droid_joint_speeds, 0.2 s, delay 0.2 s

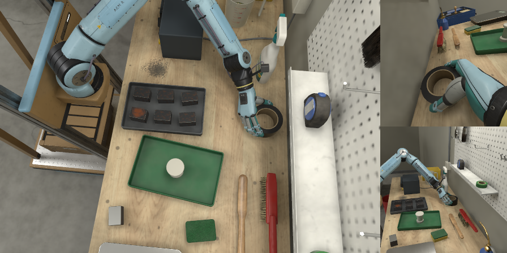R joints -44 57 -51 104 133 -22 3, 902 -139 37, 73 -22 -65, -29 -96 0, 96, tips 17 -15 121, 21 109 122, 4 107 125, -13 105 121, -28 101 104. Torso joints 617. Camera 665 -524 962, -3 34 -94, 100 9 0

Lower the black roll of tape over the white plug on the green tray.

[0.00, -0.05, 0.00, 0.01, -0.01, -0.02, -0.03, 0.03, 0.000, 0.000, 0.000, 0.000, -0.006, 0.004, 0.000, 0.000, 0.000, 0.000, 0.000, 0.000, 0.000, 0.000, 0.000, 0.000]
